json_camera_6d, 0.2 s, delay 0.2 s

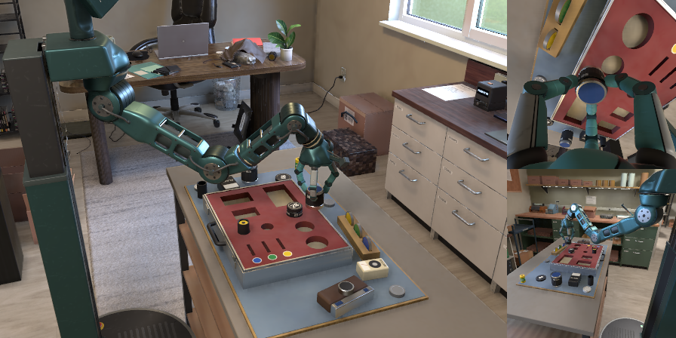R 175 62 1487, 2 89 45, -95 16 -27, 46, tips 0 -32 152, 27 16 152, -27 16 151. Base. Camera 885, -1 -89 -45
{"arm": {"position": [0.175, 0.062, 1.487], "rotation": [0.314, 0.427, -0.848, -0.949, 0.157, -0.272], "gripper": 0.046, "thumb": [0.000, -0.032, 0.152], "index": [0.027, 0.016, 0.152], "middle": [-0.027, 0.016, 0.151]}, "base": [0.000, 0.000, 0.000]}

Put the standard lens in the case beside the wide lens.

{"arm": {"position": [0.143, 0.100, 1.462], "rotation": [0.318, 0.430, -0.845, -0.948, 0.153, -0.278], "gripper": 0.031, "thumb": [0.000, -0.020, 0.147], "index": [0.011, 0.007, 0.145], "middle": [-0.011, 0.006, 0.145]}, "base": [0.000, 0.000, 0.000]}
